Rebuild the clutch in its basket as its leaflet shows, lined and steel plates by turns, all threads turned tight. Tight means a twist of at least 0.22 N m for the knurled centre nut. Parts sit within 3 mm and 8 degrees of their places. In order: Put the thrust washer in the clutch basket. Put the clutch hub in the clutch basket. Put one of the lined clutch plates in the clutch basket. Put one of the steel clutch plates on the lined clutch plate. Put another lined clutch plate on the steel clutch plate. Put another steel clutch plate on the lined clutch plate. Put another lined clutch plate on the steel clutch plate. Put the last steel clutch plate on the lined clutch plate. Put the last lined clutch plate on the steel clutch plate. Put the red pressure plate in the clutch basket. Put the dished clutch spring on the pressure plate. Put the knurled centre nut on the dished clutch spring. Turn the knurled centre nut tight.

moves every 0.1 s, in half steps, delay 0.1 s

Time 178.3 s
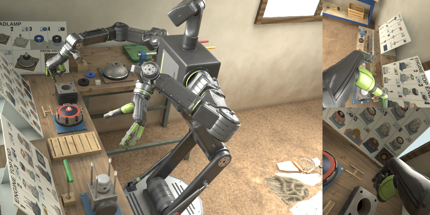C535 R396755650500600500412500453000t521544580i517548625m506544575r490540566l478539560e468712720 L487688482427561470444471578096t515512623i521394624m504394625r487393622l472396602e572675489

R504500498e505544485
Re505546481
Re505548476
R502498499e506550472
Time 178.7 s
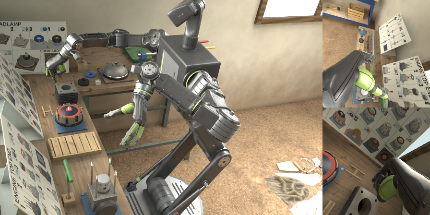C535 R396755650500600500412500453000t521544580i517548625m506544575r490540566l478539560e469721717 L487688482427561470444471577096t515512623i521394624m504394625r487393622l472396602e572675489

Re504536479
hold
hold
R503498501500498500500
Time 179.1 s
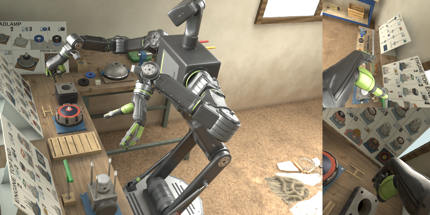C535 R396755650499600500412500453000t521544580i517548625m506544575r490540566l478539560e470728713 L487688482427561470444471578096t515512623i521394624m504394625r487393622l472396602e572675489

hold
hold
R502498499t500501505i499506502
Rt499495525i498523504
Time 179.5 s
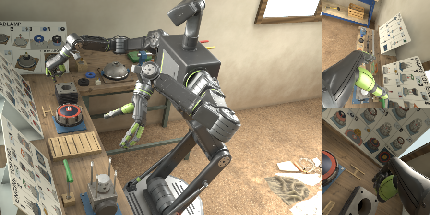C535 R396755651500600500412500452000t521544580i517548625m506544575r490540566l478539560e470728713 L487688482427561470444471578096t515512623i521394624m504394625r487393622l472396602e572675489

Rt496473542i498542503
Rt495449537i499548499l501500500
Rt496452520i500539495
Rt498467502
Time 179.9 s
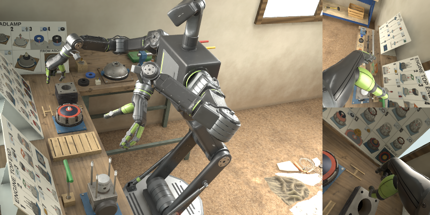C535 R396755650500600500412500452042t517510625i515591628m506544575r490540566l478539560e470728713 L487688482427561470444471577096t515512623i521394624m504394625r487393622l472396602e572675489

Rt499486497
hold
hold
Rt500499500
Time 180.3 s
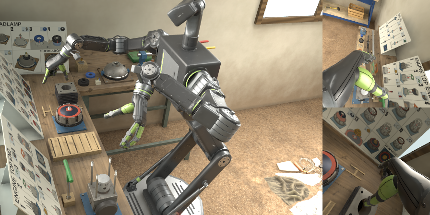C535 R396755650500600500412500452070t515488623i515604624m506544575r490540566l478539560e470728713 L487688482427561470444471577096t515512623i521394624m504394625r487393622l472396602e572675489

R503500518t500518502i500488501
R503502550500498500500
R503506583500496500500t500515501i500487501
R504508600500496500500t500510500i500490500
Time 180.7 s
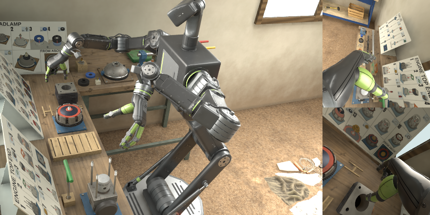C535 R396755657500600500413500451050t515503625i515592626m506544575r490540566l478539560e472726717 L487688482427561470444471577096t515512623i521394624m504394625r487393622l472396602e572675489

R504510606500496500500t500511500i500489500
R504510604500494500500t500511500i500490500
R503516602500494500500t500503500i500491500e538464541
R505528597500496500500t500502500i500495500e534478530
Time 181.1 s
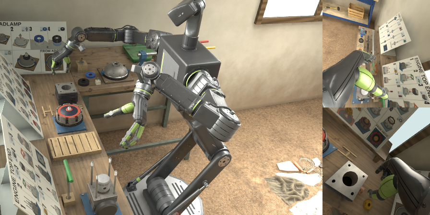C535 R397759680500600500415500448032t515515625i515580626m506544575r490540566l478539560e482717729 L487688482427561470444471578096t515512623i521394624m504394625r487393622l472396602e572675489

R506546584500498500500t500502500
R504564563
R503572540t500501499i500497499m500500499
R504566520t500501500i500499500
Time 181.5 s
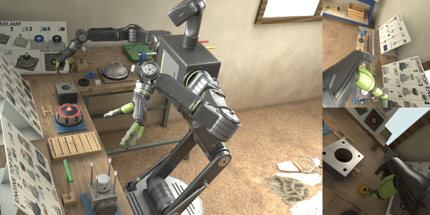C535 R397770696500600499415500447029t515517625i515577626m506544575r490540566l478539560e488717733 L487688482427561470444471578096t515512623i521394624m504394625r487393622l472396602e572675489

R504554509503498501500
R503548503t500501500
R502534499
R502514499
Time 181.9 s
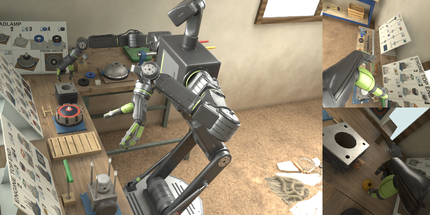C535 R397783698500600500416500446027t515517625i515576626m506544574r490540566l478539560e489723730 L487688482427561470444471578096t515512623i521394624m504394625r487393622l472396602e572675489

hold
R502496499
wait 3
R502496499
hold
hold
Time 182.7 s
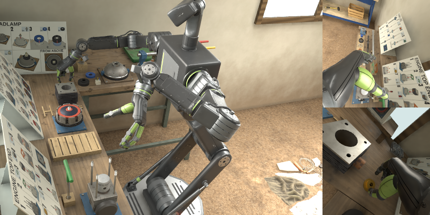C535 R397783697500600500416500446027t515518624i515576626m506544574r490540566l478539560e489725730 L487688482427561470444471578096t515512623i521394624m504394625r487393622l472396602e572675489

hold
R504506505
R506516509
R505522507
R503520503
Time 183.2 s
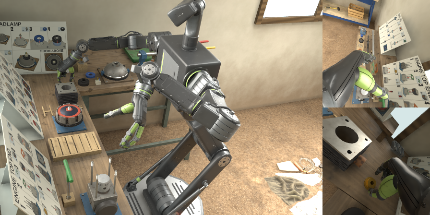C535 R397786699499600500416500446027t515518624i515576626m506544574r490540566l478539560e489725729 L487688482427561470444471578096t515512623i521394624m504394625r487393622l472396602e572675489

R503518501
R502514499
R502508499
hold
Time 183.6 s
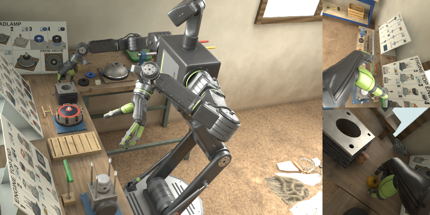C535 R397790699500600500416500446027t515518624i516576626m506544574r490540566l478539560e489728728 L487688482427561470444471578096t515512623i521394624m504394625r487393622l472396602e572675489

hold
Rt500505500i500494500
hold
Ri500494500
Rt500504500i500494500m500500501
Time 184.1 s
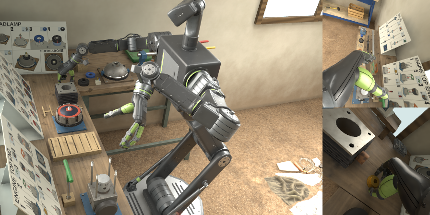C535 R397790699499600500416500446022t515521624i516572626m506544574r490540566l478539560e489728728 L487688482427561470444471578096t515512623i521394624m504394625r487393622l472396602e572675489

Rt499504500i499494500
Rt500504500i500494500
Rt500501500i500499499
Rt501505499i501492498m500500499l501500499
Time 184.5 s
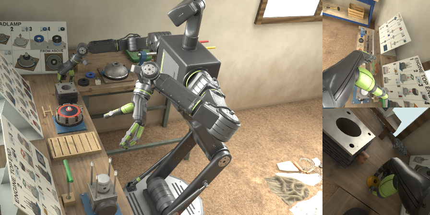C535 R397790699499600500416500446016t515524625i515567626m506543574r490540566l478539560e489728728 L487688482427561470444471578096t515512623i521394624m504394625r487393622l472396602e572675489

R502498499t501510497i501487496m500500497r500500497l501500497
Rt501515496i502484495
Ri502485496m500500497r500500497
Rm500500497r500500497l501500497
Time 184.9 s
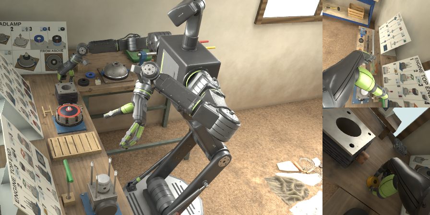C535 R397790699499600500416500446015t515524624i515565625m506544572r490540563l479539557e489728728 L487688482427561470444471578096t515512623i521394624m504394625r487393622l472396602e572675489

Rm500500497
Rm500500497r500500497
Rm500500497r500500497l500500498
R502494499
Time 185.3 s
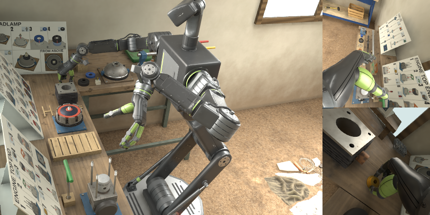C535 R397790699499600500416500446015t515525624i515565626m506544568r490540560l479539555e489728728 L487688482427561470444471578096t515512623i521394624m504394625r487393622l472396602e572675489

R502478499m500500497r500501497l500500498
R502462499
R502454495m500500497l500501498
R506450487500498500500
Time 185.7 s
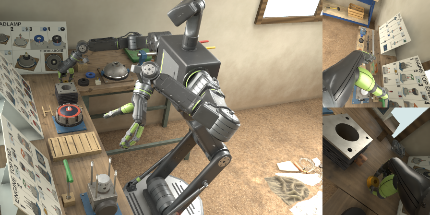C535 R397786699499600500416500446015t515525624i515565626m506544565r490540557l479539553e489726729 L487688482427561470444471578096t515512623i521394624m504394625r487393622l472396602e572675489

R512446465500490500500m500501498r500501499
R517440446500484500500
R520436432499482498500r499502499l500501500
R521432424499480498500
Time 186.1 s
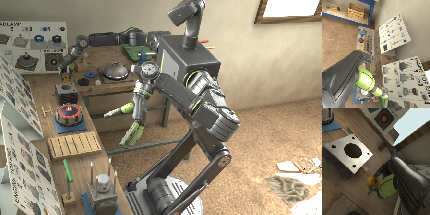C535 R400774690499600500420500439015t515525624i515565626m506545563r490541557l478540551e489721732 L487688482427561470444471578096t515512623i521394624m504394625r487393622l472396602e572675489

R524436421500478500500
R525440419498478501500
R526450416497478499500
R528458409499474498500
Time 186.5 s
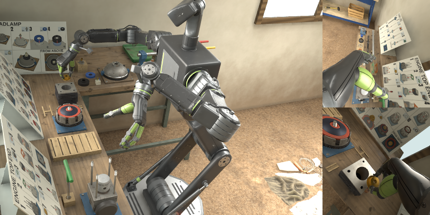C535 R405761673499600500431500428015t515525624i515565626m506545563r490542556l478541551e485718731 L487688482427561470444471577096t515512623i521394624m504394625r487393622l472396602e572675489

R528470404499472498500
R527482403498474501500
R529492402498474501500
R531496401500472500500
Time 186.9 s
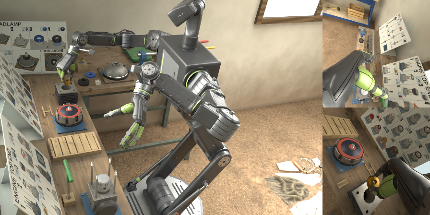C535 R411756652499600500447500415015t515525624i515565626m506545563r490542556l478541551e478723724 L487688482427561470444471577096t515512623i521394624m504394625r487393622l472396602e572675489

R531496401499472498500
R531498401497472499500
R530498404498474501500
R527498407500474500500
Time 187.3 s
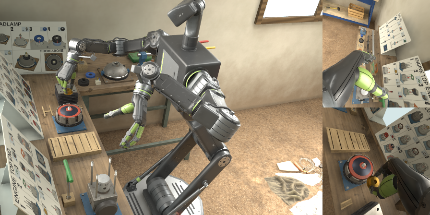C535 R417756631500600500466500406015t515525624i515565626m506545563r490542556l478541551e470730712 L487688482427561470444471577096t515512623i521394624m504394625r487393622l472396602e572675489

R525500419500478500500
R521504435500482500500
R513516462498488501500
R506526487
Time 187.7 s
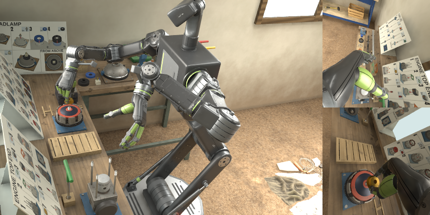C535 R422757615500600500481500402015t515525624i515565626m506545563r490542556l478541551e464734699 L487688482427561470444471577096t515512623i521394624m504394625r487393622l472396602e572675489

R503520501
hold
hold
hold
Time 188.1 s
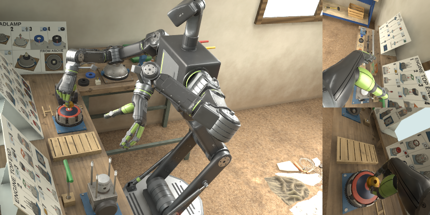C535 R422760614499600500482500402015t515525624i515565626m506545563r490542556l478541551e465736698 L487688482427561470444471577096t515512623i521394624m504394625r487393622l472396602e572675489

R502498499
hold
R502498504
R500502506
R499506509
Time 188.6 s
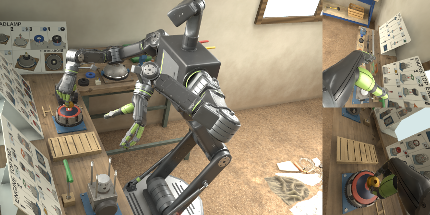C535 R422761614499600500482500402015t515525624i515565626m506545563r490542556l478541551e465736698 L487688482427561470444471577096t515512623i521394624m504394625r487393622l472396602e572675489

R499506507
R500504504
R501504502
R501504502
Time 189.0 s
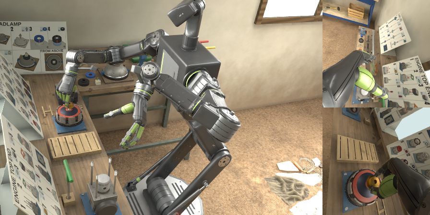C535 R421762615499600500482499402015t515525624i515565626m506545563r490542556l478541551e465736698 L487688482427561470444471577096t515512623i521394624m504394625r487393622l472396602e572675489

R501504502
R501504502
R503504501
R503506501
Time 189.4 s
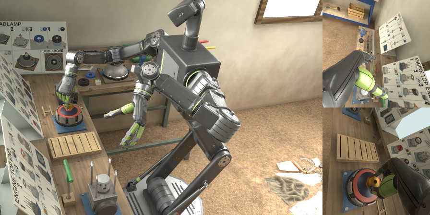C535 R421764615500600500482500402015t515525624i515565626m506545563r490542556l478541551e466736698 L487688482427561470444471577096t515512623i521394624m504394625r487393622l472396602e572675489

R503508501
R501496502
hold
hold
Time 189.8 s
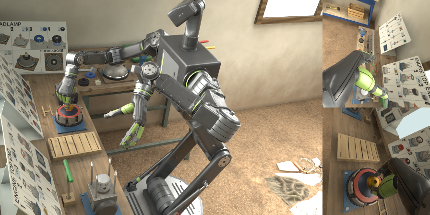C535 R421764615500600500482500402015t515525624i515565626m506545563r490542556l478541551e466737698 L487688482427561470444471577096t515512623i521394624m504394625r487393622l472396602e572675489

hold
hold
hold
R503494501
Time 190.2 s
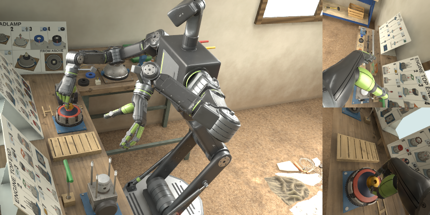C535 R421764615500600500482500402015t515525624i515565626m506545563r490542556l478541551e466736698 L487688482427561470444471577096t515512623i521394624m504394625r487393622l472396602e572675489

R503490501
hold
hold
hold
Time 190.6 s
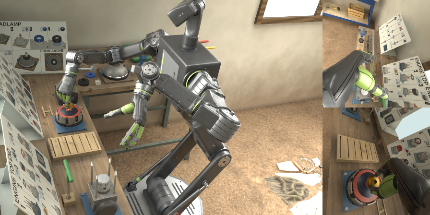C535 R421763615499600500482500402015t515525624i515565626m506545563r490542556l478541551e466736699 L487688482427561470444471577096t515512623i521394624m504394625r487393622l472396602e572675489

hold
hold
R502498504
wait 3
R503498501502500504500
R503498501499500509500
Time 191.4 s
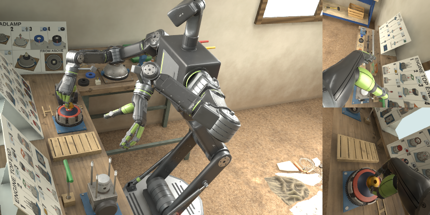C535 R421763616499600500482500402015t515525624i515565626m506545563r490542556l478541551e466736699 L487688482427561470444471577096t515512623i521394624m504394625r487393622l472396602e572675489

R503500501499500509500
R503502501499500507500
R503504501
R503506501
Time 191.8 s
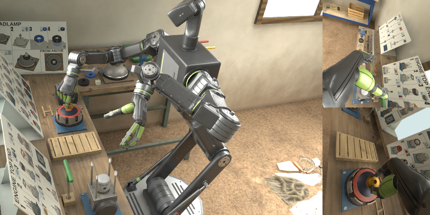C535 R422764616494600499482498402015t515525624i515565626m506545563r490542556l478541551e467737700 L487688482427561470444471577096t515512623i521394624m504394625r487393622l472396602e572675489

R503506501
R503506501
R501504502
R501504502
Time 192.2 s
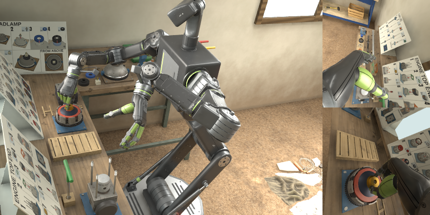C535 R422766616494600499482498402015t515525624i515565626m506545563r490542556l478541551e468737700 L487688482427561470444471577096t515512623i521394624m504394625r487393622l472396602e572675489

R501504502
R501498502
hold
hold
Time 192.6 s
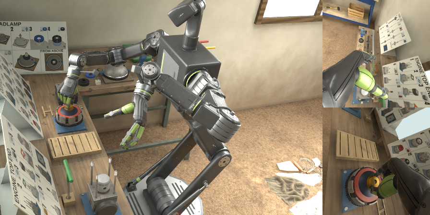C535 R422766615494600499482498402015t515525624i515565626m506545563r490542556l478541551e468737700 L487688482427561470444471577096t515512623i521394624m504394625r487393622l472396602e572675489

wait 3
R501498502499500498500
R498498501501500493500
R498498501502508488500
R501498502501544491500
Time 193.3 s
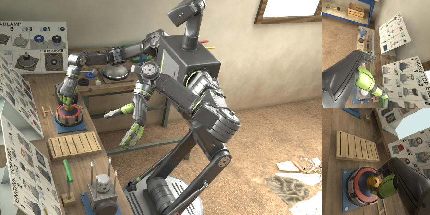C535 R421766615496600499482499402015t515525624i515565626m506545563r490542556l478541551e467737700 L487688482427561470444471577096t515512623i521394624m504394625r487393622l472396602e572675489

R501500502501586497500
R503500501503606501500t503515496l500501499
R503500501503608501500e518544460
R503500501503610501500
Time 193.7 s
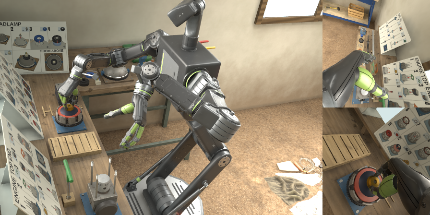C535 R421766615500600500435500424015t514525624i515566626m506545563r490542556l478541551e470741699 L487688482427561470444471577096t515512623i521394624m504394625r487393622l472396602e572675489

R504500500503602501500
R506498500501566502500
hold
hold
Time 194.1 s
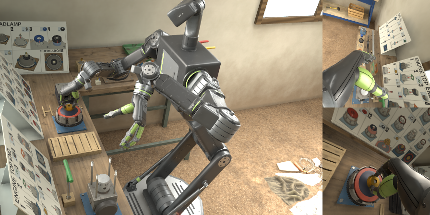C535 R421766616500600499402500482015t515526624i515566626m506545563r490543556l478542551e472749687 L487688482427561470444471577096t515512623i521394624m504394625r487393622l472396602e572675489

hold
R503496501500500500500
hold
R503498501
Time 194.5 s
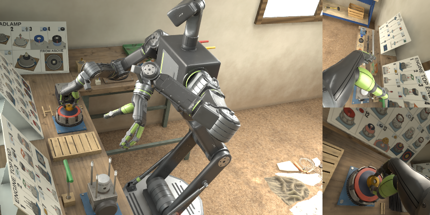C535 R421766616499600499401499484015t515526624i515567626m506545563r490543556l478542551e472749686 L487688482427561470444471578096t515512623i521394624m504394625r487393622l472396602e572675489

hold
R501498502500500500500
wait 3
Rt502512497
Rt501506499i501493498
Rt500499500i500501500
Rt500498500i500503500
Rt500496500i500504500
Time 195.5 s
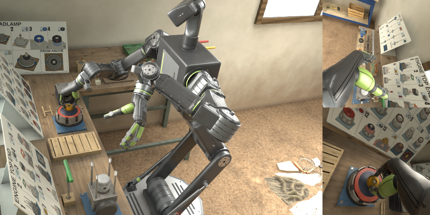C535 R421766616499600499401499484017t515524624i515568626m506545563r490543556l478542551e472749686 L487688482427561470444471577096t515512623i521394624m504394625r487393622l472396602e572675489

Rt500496500i500504500
Rt500498500i500505500m500500501r500500501l500500501
Ri500503500m500499505r500500503l501498503
Rt500501500i500500499m500498507r500499504l501497504
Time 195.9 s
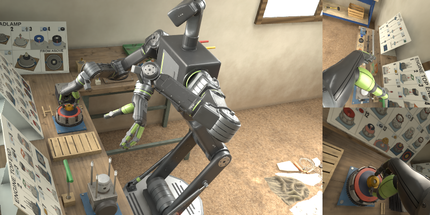C535 R421766616499600499401499484023t515521624i515573626m506545563r490543556l478542551e472749686 L487688482427561470444471577096t515512623i521394624m504394625r487393622l472396602e572675489

R503498501501470497500i500498500m500498508r500498507l501499503
R504500500502426495500m500500506r500499504l500499502
R503500503501398497500m500501504r500501504l500500502
R502498504497392499500m500501502r500500502
